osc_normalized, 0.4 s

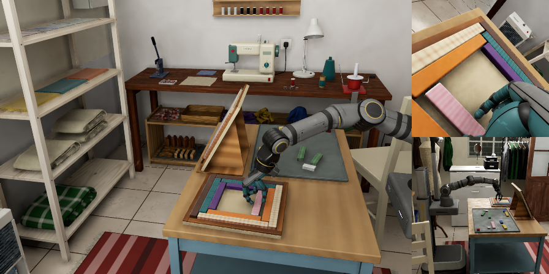R 609 164 31, -29 2 -96, 96 -6 -29, 16, tips 13 19 104, 13 59 105, 6 37 57. Base. Camera 539 1178 702, 21 -89 -40, -98 -21 -3

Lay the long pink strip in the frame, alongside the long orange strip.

[-0.097, 0.007, 0.009, 0.000, 0.000, 0.000, 0.58, 0.000, 0.000, 0.000, 0.000, 0.000, 0.000, -0.006, -0.001, 0.022, 0.000, 0.000, 0.000]
